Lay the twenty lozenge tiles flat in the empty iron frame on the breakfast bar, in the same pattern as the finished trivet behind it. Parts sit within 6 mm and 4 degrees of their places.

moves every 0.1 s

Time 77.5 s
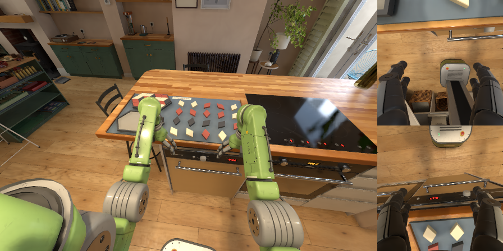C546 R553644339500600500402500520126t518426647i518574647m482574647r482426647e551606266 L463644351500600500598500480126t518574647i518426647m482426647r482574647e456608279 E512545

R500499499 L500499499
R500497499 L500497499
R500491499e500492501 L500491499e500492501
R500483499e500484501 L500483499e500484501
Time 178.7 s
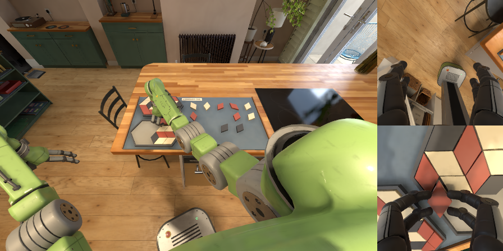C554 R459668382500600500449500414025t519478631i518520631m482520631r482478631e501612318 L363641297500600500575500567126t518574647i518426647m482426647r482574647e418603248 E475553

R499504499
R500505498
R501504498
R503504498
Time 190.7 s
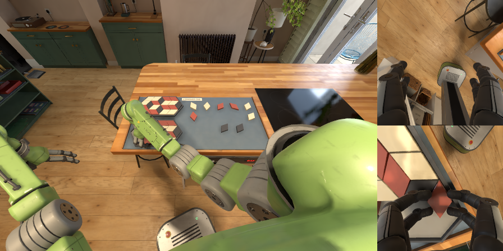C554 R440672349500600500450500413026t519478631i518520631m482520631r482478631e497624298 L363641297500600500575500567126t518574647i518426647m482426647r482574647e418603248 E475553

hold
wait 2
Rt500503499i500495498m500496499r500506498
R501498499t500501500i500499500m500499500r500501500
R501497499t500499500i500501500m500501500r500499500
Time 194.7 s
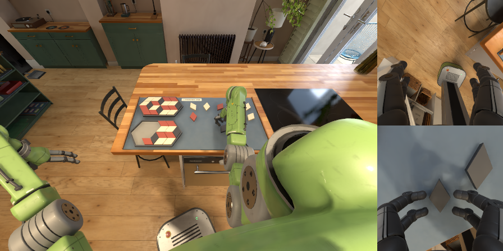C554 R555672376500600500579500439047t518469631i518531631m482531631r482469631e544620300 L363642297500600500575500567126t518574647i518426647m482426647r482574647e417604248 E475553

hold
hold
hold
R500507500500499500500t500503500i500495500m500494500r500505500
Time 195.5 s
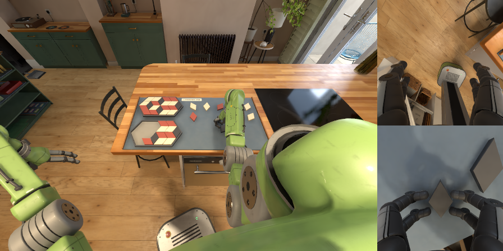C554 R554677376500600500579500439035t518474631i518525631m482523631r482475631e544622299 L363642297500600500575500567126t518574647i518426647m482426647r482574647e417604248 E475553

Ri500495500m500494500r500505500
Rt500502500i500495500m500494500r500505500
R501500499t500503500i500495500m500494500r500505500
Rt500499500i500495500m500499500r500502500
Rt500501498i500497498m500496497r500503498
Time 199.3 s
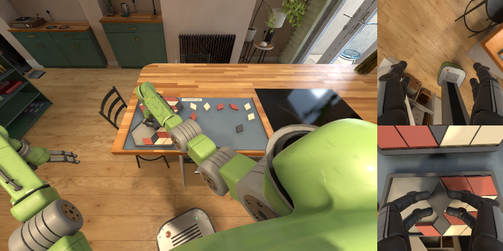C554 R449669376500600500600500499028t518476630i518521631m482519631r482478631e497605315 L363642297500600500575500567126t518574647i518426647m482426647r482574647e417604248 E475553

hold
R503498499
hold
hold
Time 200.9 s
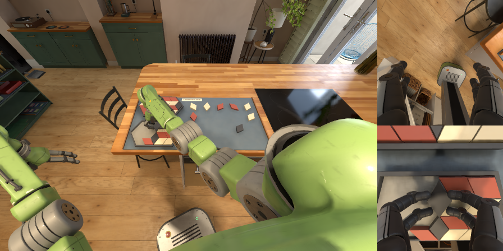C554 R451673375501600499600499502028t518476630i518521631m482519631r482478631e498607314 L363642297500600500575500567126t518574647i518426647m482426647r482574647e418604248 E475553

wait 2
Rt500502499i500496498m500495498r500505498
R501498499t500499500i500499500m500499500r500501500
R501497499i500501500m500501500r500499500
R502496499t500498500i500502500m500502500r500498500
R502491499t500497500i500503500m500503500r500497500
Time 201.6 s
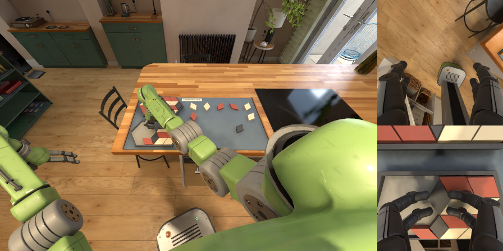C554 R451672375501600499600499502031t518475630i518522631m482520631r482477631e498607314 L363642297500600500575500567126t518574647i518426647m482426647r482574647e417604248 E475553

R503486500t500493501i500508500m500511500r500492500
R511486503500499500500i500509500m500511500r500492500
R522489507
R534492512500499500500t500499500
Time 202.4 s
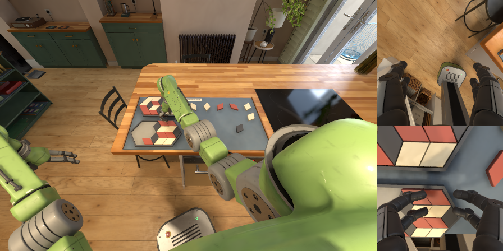C554 R476665386500600500600500505046t518469631i518531631m482531631r482469631e509607316 L363642297500600500575500567126t518574647i518426647m482426647r482574647e417604248 E475553

R545500517500499500500
R545502517500498500500
R545503517
R545507517500499500500
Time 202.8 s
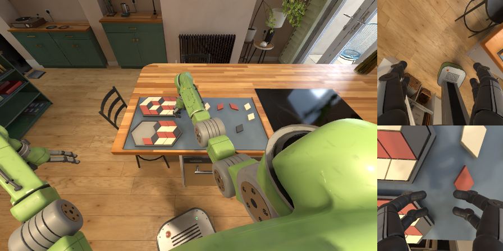C554 R495666394500600500600500507046t518469631i518531631m482531630r482469631e519607320 L363642297500600500575500567126t518574647i518426647m482426647r482574647e417604248 E475553

R543511516500498500500
R534513512
R522511508
R511507503
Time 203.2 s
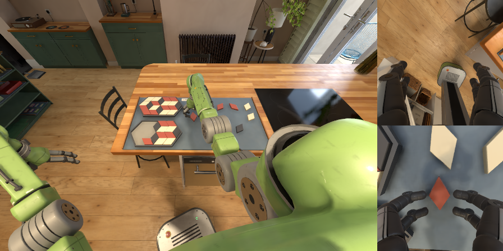C554 R508672399499600499600501509046t518469631i518531631m482531630r482469631e524607323 L363642297500600500575500567126t518574647i518426647m482426647r482574647e417604248 E475553

R504502500
hold
R500499499
hold
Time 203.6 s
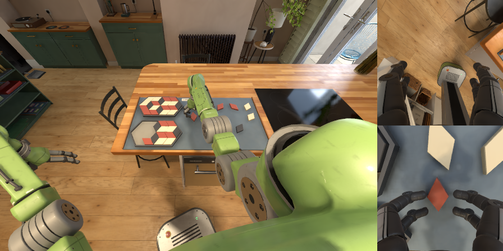C554 R508672399500600499600500509046t518469631i518531631m482531630r482469631e525608324 L363642297500600500575500567126t518574647i518426647m482426647r482574647e417604248 E475553

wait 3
R500499498
hold
hold
R500499499
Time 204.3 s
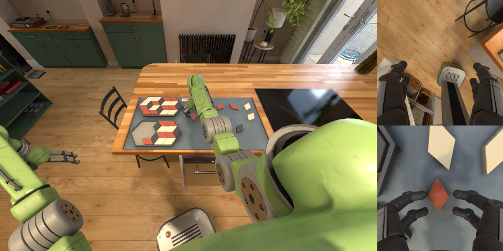C554 R508672399500600499600500509046t518469631i518531631m482531630r482469631e525608323 L363642297500600500575500567126t518574647i518426647m482426647r482574647e417604248 E475553

hold
hold
R499508499t500504500i500495500m500495500r500505500
R497515500
R498511500i500495500m500495500r500505500
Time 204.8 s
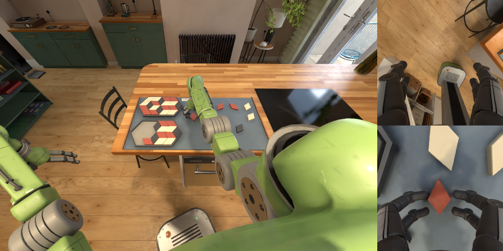C554 R507676399500600499600500509041t518471631i518528631m482528631r482472631e524608324 L363642297500600500575500567126t518574647i518426647m482426647r482574647e417604248 E475553

R500503500501500500500t500505500i500495500m500495500r500506500
Ri500495500m500495500r500505500
Ri500495500m500495500r500505500
Rt500503500i500495500m500495500r500505500
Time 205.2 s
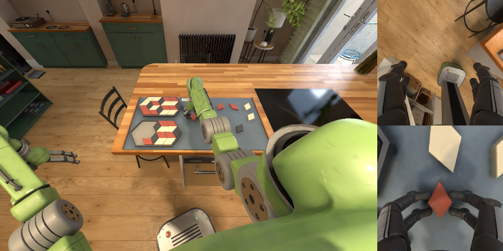C554 R507677399500600500600500509030t518476631i518522631m482523630r482478631e524609324 L363642297500600500575500567126t518574647i518426647m482426647r482574647e417604248 E475553

Ri500495500m500495500r500505500
Rt500503500i500495500m500495500r500506500
Rt500504500i500500499m500501500r500501499
Rt500500499i500498499m500498499r500503498
Rt500502498i500494497m500495498r500506497
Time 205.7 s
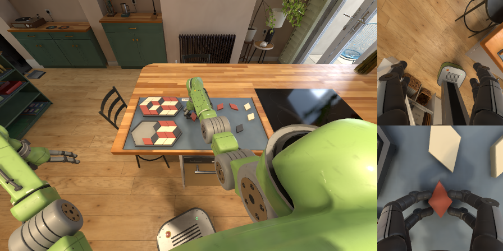C554 R507677399500600500600500509026t518479631i518521631m482521631r482479631e524609324 L363642297500600500575500567126t518574647i518426647m482426647r482574647e417604248 E475553

R500498499t500503497i500491496m500491496r500508496
R500494498t500503498
R501489498
R499485498500499500500i500492497m500493497
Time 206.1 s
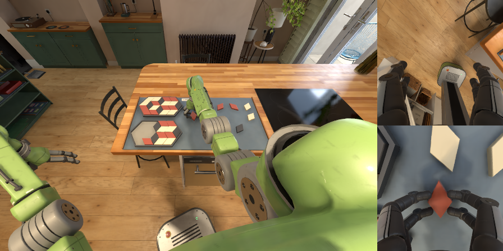C554 R507674399500600500600500509026t518478631i518520631m482521631r482479631e524608323 L363642297500600500575500567126t518574647i518426647m482426647r482574647e417604248 E475553

R491482493500496500500
R479481485500492500500t500504498i500491496m500492496r500509496
R467483478500488500500m500491496r500510496
R458487472500485500500t500505497i500490495m500490495r500511495
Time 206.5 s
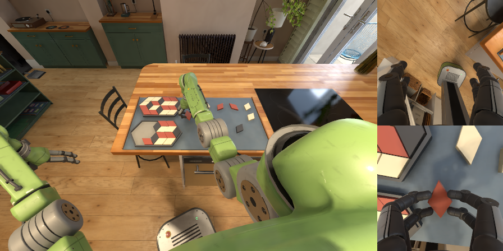C554 R496667393500600501597500523026t518478631i518520631m482521631r482479631e521608319 L363642297500600500575500567126t518574647i518426647m482426647r482574647e417604248 E475553

R455492470499485500500
R454495470499485500500
R454498471500485500500t500505498
R455499471500485500500
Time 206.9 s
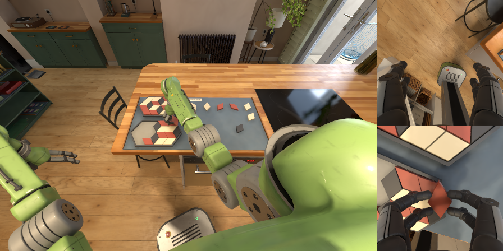C554 R476665380500600501589499545026t518478631i518520631m482521631r482479631e513609312 L363642297500600500575500567126t518574647i518426647m482426647r482574647e417604248 E475553

R456499471499485500500
R455499471499484501500t500504498i500491496m500491496r500510496
R455499470500484501500i500492496m500492496r500509496
R455499470500485501500i500492497
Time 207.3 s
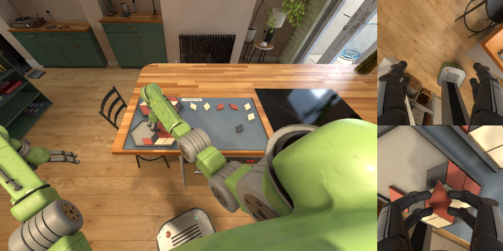C554 R456665367500600500576500564026t518478631i518520631m482521631r482479632e504608307 L363642297500600500575500567126t518574647i518426647m482426647r482574647e417604248 E475553

R455500471500485500500t500503498
R455501471500485500500t500504498
R456503471500485501500
R458505473500486501500i500491496m500491496r500510495
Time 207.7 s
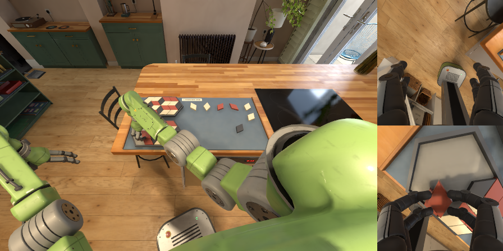C554 R436666355501600500560499580026t518478631i518520631m482521631r482479632e494606303 L363642297500600500575500567126t518574647i518426647m482426647r482574647e418604248 E475553

R468505478500488501500t500505498i500490496r500511495
R480505486500491501500m500490495
R491503493500495501500
R498500497i500491496m500491496
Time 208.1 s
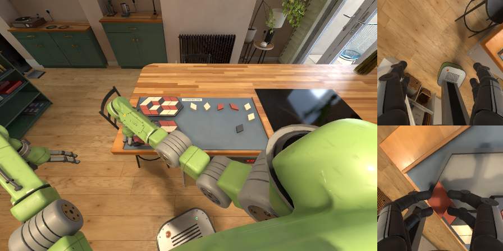C554 R427669350500600500550500586026t518478631i518520631m482521631r482479632e488605302 L363642297500600500575500567126t518574647i518426647m482426647r482574647e418604248 E475553

Rt500503498i500493497m500493497r500509496
hold
hold
hold
hold
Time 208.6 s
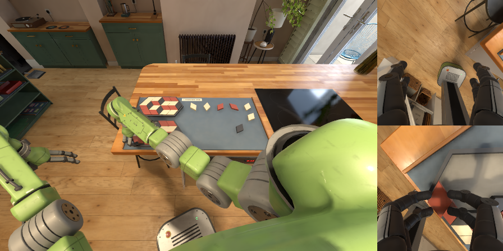C554 R427668350500600500551500586026t518478631i518520631m482521631r482479632e488605301 L363642297500600500575500567126t518574647i518426647m482426647r482574647e418604248 E475553

hold
R503499500
hold
hold
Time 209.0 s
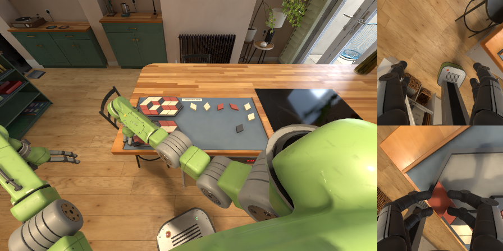C554 R427668350500600500551500586026t518478631i518520631m482521631r482479632e488605301 L363642297500600500575500567126t518574647i518426647m482426647r482574647e418604248 E475553

hold
R502503499
R502506499499501501500
R502506499
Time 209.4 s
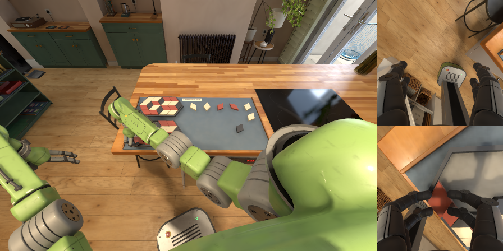C554 R427670350499600499551501586026t518478631i518520631m482521631r482479632e488606302 L363642297500600500575500567126t518574647i518426647m482426647r482574647e418604248 E475553

R503504500
R504503499
R505502498
R504501498
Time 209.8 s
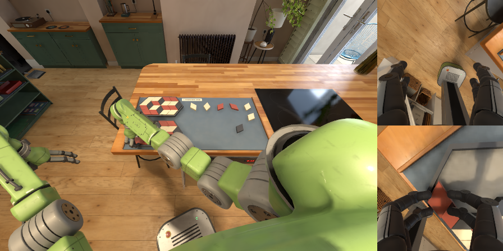C554 R428672350499600499551501586026t518478631i518520631m482521631r482479632e489607301 L363642297500600500575500567126t518574647i518426647m482426647r482574647e418604248 E475553

R503501498
R502501499
hold
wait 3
R502498499t500502499i500496498m500496498r500504498
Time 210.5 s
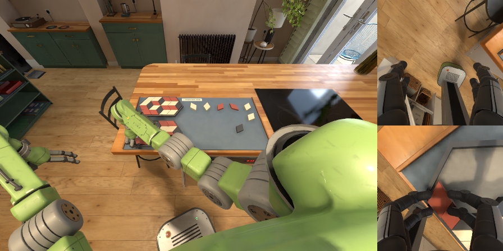C554 R429673350499600499551501586026t518478631i518520631m482521631r482479632e489608301 L363642297500600500575500567126t518574647i518426647m482426647r482574647e418604248 E475553

Rt500499500i500499500m500499500r500501500
R502497499i500501500m500501500r500499500
R502496499t500498500i500502500m500502500r500498500
R501490500t500497500i500503500m500503500r500497500
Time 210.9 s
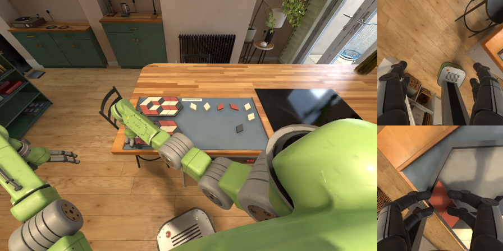C554 R429672350499600499551501586028t518477631i518521631m482521631r482478632e490607301 L363642297500600500575500567126t518574647i518426647m482426647r482574647e418604248 E475553

R501483500t500494500i500508500m500507500r500493500
R502479499t500492501i500509500m500509500r500492499
R502479499t500494501
R502487499t500497500i500504499
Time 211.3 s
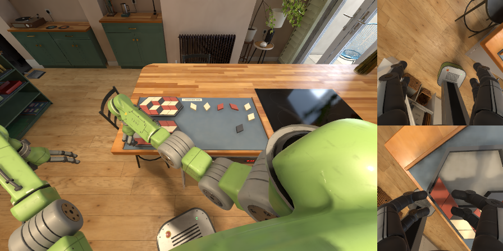C554 R429664350499600499551501586044t518469631i518529631m482529631r482470631e490604301 L363642297500600500575500567126t518574647i518426647m482426647r482574647e418604248 E475553

hold
hold
hold
B503499500
B511496500
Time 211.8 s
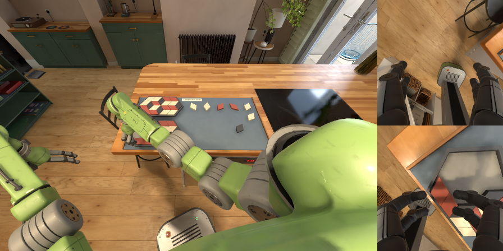C554 R429663350499600499551501586046t518469631i518531630m482531631r482469631e489604302 L363642297500600500575500567126t518574647i518426647m482426647r482574647e418604248 E475553

B523491500
B533487500
R501502506 B540484500
B542483500
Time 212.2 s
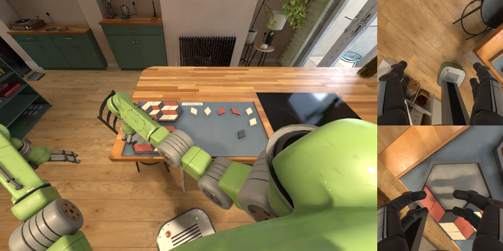C554 R429663351499600500551501586046t518469631i518531630m482531631r482469631e489604303 L363642298500600500575500567126t518574647i518426647m482426647r482574647e417605250 E475553

B541484500
B536486500
B527489500
B515494500
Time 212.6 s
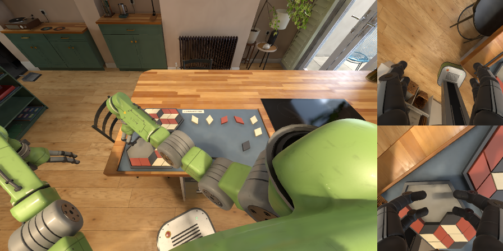C554 R429663348499600499551501586046t518469631i518531630m482531631r482469631e490604298 L363643296500600499575500567126t518574647i518426647m482426647r482574647e418604245 E475553

hold
hold
hold
hold
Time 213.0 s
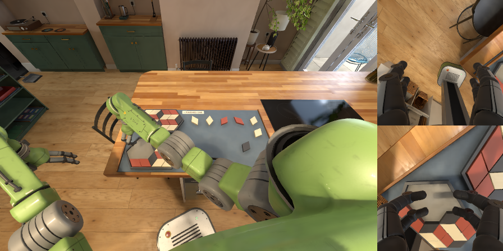C554 R429662350499600500551501586046t518469631i518531630m482531631r482469631e489604302 L363642297500600500575500567126t518574647i518426647m482426647r482574647e418604249 E475553

hold
hold
hold
hold
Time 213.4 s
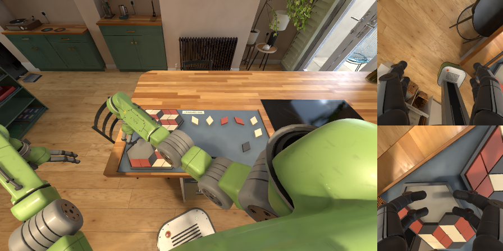C554 R429663350499600499551501586046t518469631i518531630m482531631r482469631e489604301 L363642297500600500575500567126t518574647i518426647m482426647r482574647e418604247 E475553

hold
hold
R505499501500505500500
R508500504500511500500
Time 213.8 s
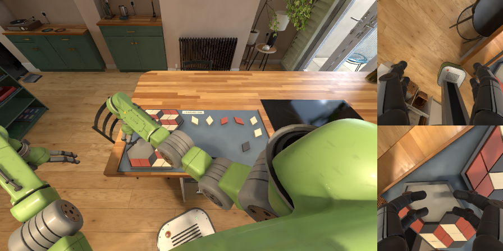C554 R429663350499600500554501584046t518469631i518531630m482531631r482469631e490604302 L363642297500600500575500567126t518574647i518426647m482426647r482574647e418604248 E475553

R512500506500515500500
R515500507500518500500
R516500506500519500500
R516499505500519500500
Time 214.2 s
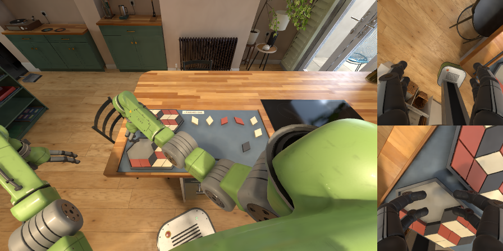C554 R434663352499600499574501568046t518469631i518531630m482531631r482469631e493606301 L363642297500600500575500567126t518574647i518426647m482426647r482574647e418604248 E475553

R516499506500518500500
R516500506500518500500
R516500507500519500500
R516500507500519500500
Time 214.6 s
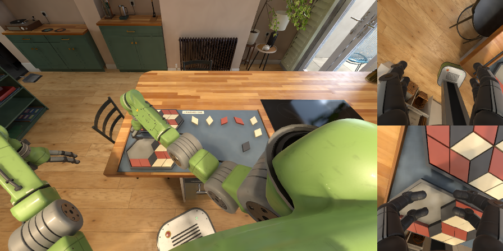C554 R441663356499600500590501545046t518469631i518531630m482531631r482469631e497609302 L363642297500600500575500567126t518574647i518426647m482426647r482574647e417604248 E475553

R515499507499519499500
R516500506499518499500
R515499506500518500500
R516500506500519500500
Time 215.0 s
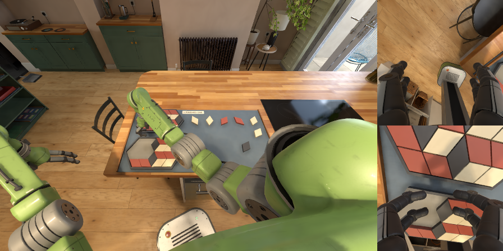C554 R447663359499600499598501518046t518469631i518531630m482531631r482469631e500611303 L363642297500600500575500567126t518574647i518426647m482426647r482574647e417604248 E475553

R516499507500519500500
R516500506500518500500
R516500507500518500500
R515500507500518499500
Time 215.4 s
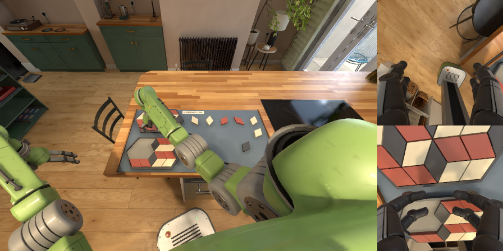C554 R453663362499600499599501489046t518469631i518531630m482531631r482469631e503613304 L363642297500600500575500567126t518574647i518426647m482426647r482574647e417604248 E475553

R515500506500519499500
R516499506500519500500
R516499506500518500500
R515499507500518500500
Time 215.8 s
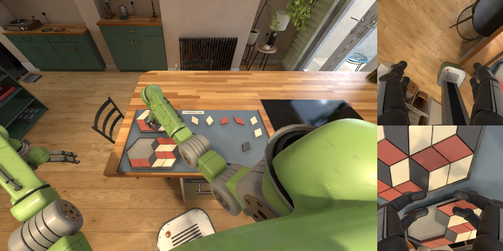C554 R459663365499600499592500462046t518469631i518531630m482531631r482469631e506614305 L363642297500600500575500567126t518574647i518426647m482426647r482574647e417604248 E475553

R515500506500519500500
R516500506500519500500
R516500507500519499500
R515500507500518499500
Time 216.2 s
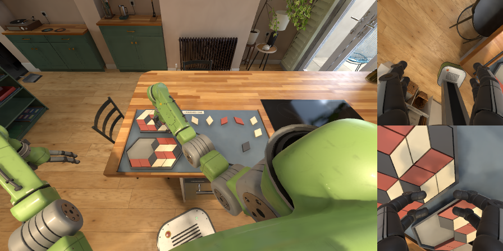C554 R465664368500600500578500437046t518469631i518531630m482531631r482469631e509616306 L363642297500600500575500567126t518574647i518426647m482426647r482574647e417604248 E475553

R515500506500518500500
R516500506500519500500
R516499506500519500500
R515499506500518500500
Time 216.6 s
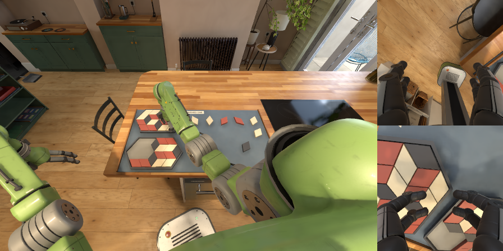C554 R472664371500600500557500418046t518469631i518531630m482531631r482469631e511617307 L363642297500600500575500567126t518574647i518426647m482426647r482574647e417604248 E475553

R515500506500518500500
R515500507500519500500
R515500507500518500500
R516499506500518500500
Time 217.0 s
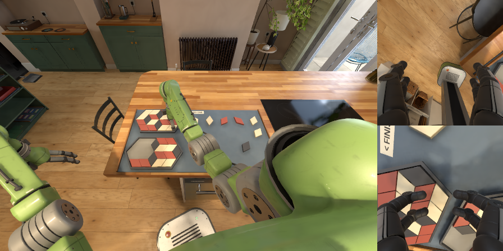C554 R478664375499600500532500405046t518469631i518531630m482531631r482469631e514618308 L363642297500600500575500567126t518574647i518426647m482426647r482574647e417604248 E475553

R515499506500519500500
R515500506500519499500
R515500506500518499500
R516500506500518500500
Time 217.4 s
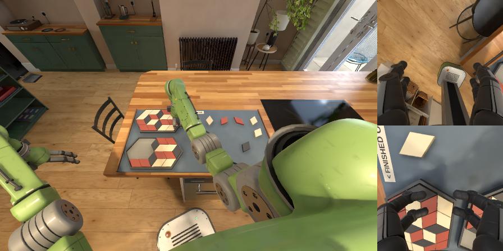C554 R484664378500600499504499400046t518469631i518531630m482531631r482469631e516619310 L363642297500600500575500567126t518574647i518426647m482426647r482574647e417604248 E475553

R515499507500519500500
R515499507500519500500
R515500506500518500500
R515500506500518500500
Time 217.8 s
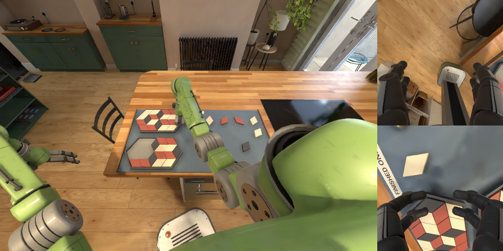C554 R490664381500600499476499403046t518469631i518531630m482531631r482469631e519619311 L363642297500600500575500567126t518574647i518426647m482426647r482574647e417604248 E475553

R515500506500519500500
R515499506501519500500
R515499506501518500500
R515500506500518500500
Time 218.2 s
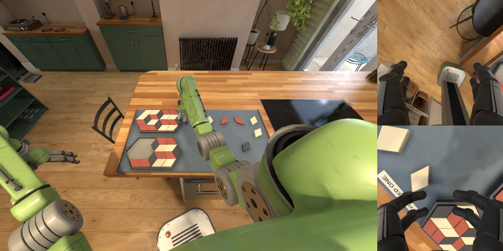C554 R497665384499600500449500414046t518469631i518531630m482531631r482469631e521620313 L363642297500600500575500567126t518574647i518426647m482426647r482574647e417604248 E475553

R515500506500519500500
R515500506500519499500
R515501506500518499500
R515504506500518500500
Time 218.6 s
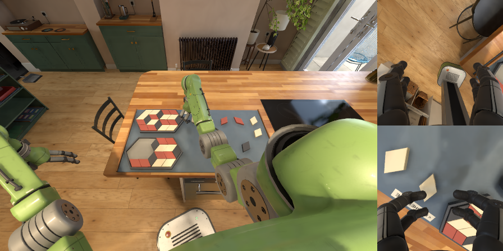C554 R503665387500600500427500431046t518469631i518531630m482531631r482469631e523620315 L363642297500600500575500567126t518574647i518426647m482426647r482574647e417604248 E475553

R515508506500519500500
R514511506500518500500
R511513504500515500500
R508511502501511500500
